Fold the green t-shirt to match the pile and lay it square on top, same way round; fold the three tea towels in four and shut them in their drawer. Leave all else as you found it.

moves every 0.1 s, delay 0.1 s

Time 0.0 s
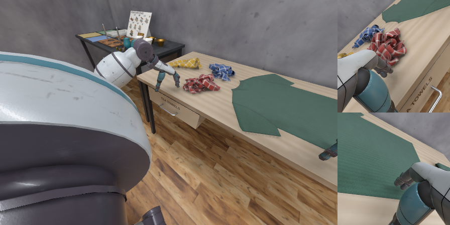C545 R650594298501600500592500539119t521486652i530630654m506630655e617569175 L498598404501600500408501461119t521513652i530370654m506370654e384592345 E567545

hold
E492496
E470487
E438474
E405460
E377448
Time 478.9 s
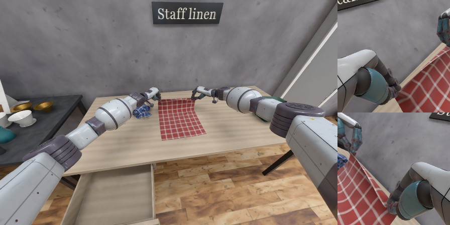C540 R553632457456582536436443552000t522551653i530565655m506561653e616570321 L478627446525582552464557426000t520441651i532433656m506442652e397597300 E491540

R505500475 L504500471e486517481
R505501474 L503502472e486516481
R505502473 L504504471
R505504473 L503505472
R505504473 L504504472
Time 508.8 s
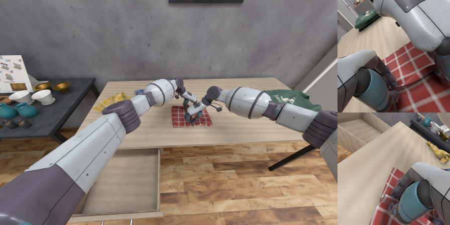C545 R542656383501600500400501495000t522553650i530572653m506571652e633575302 L541656415500600501400500495000t523448650i530429654m506430652e454583326 E497546

Rt504529486 Lt503471486
L500505501i501524490
Rm501491496 L500505502500499501500m501509496
R500504499
hold
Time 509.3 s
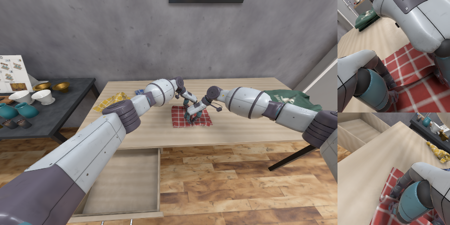C545 R542656383501600500400501495000t522553650i531572653m506571653e633575302 L541656414500600501400500495000t521449650i526428654m505431653e454583326 E497546

Lt505470486
Lm501509496
R500503499 L499503501
R501498499 L499499501
R501491500 L499492501i503525490
R500482500500499501500i498477490 L499483501m501510496
R500476499t504529486m500491496 L499475500t505470485m501510495
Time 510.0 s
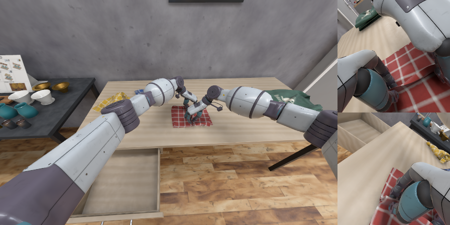C545 R542653382501600500400501495000t522553650i531572653m506570653e634573300 L541654414499600500400499495000t522448651i529429654m506431653e451581325 E497546

R501474499 L499473500t504469485i499525489m500510495
R501473500 L499473500499500500500m500510495
R501473500499500501500m501490496 L500473500
R500474499 L499473500t506468485e492486505
R500472499 L499471500e491485505
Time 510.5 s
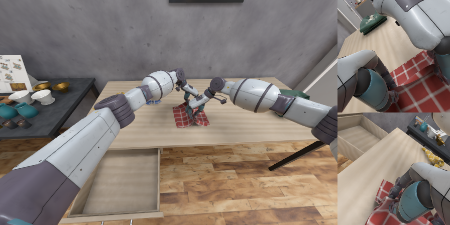C545 R542639382500600500400500494000t522554650i533570653m506570653e636567300 L540639414499600500400499495000t520449651i525429654m506432653e447576328 E497546

R500470499 L498470500e492485504
R499470498t505529486 L499470499i504526489e493487504
R499470498 L499470499m501511495e493487504
R499474497i496477490 L499473498e493488503
R498475497 L498475497i499526488e492489502
